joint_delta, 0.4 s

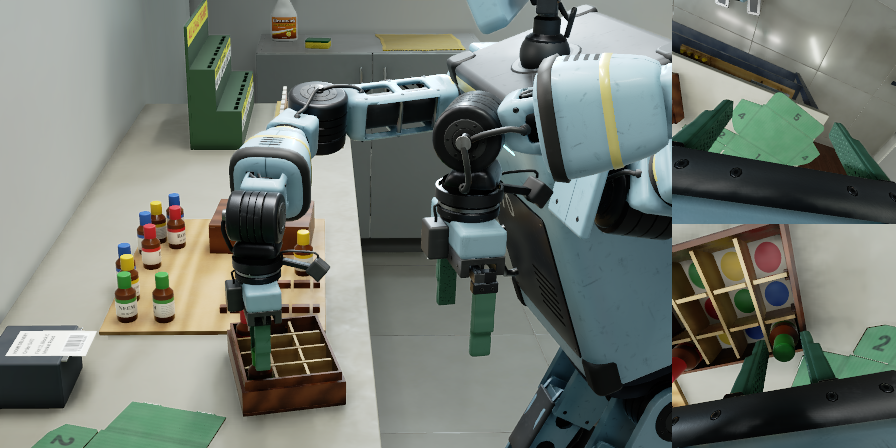R joints 110 -5 -102 67 95 -79 69, 501 79 83, 0 0 -100, -4 100 0, 37. L joints 30 126 -3 127 124 -76 29, 313 399 283, 0 0 -100, 0 100 0, 110. Torso joints 463. Base. Camera 617 1297 761, -17 -92 -37, -98 18 0

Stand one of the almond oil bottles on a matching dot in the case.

R514506512510506485503508
